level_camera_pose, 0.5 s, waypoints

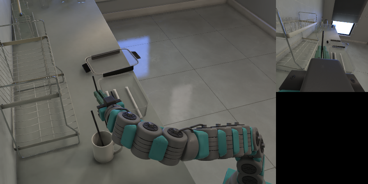R -140 690 813, -44 17 88, 89 0 45, 5. Camera 1699, 0 64 77, 100 0 0
R465673453456517588589500545005

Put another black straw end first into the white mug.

R462673437452497588588500548007
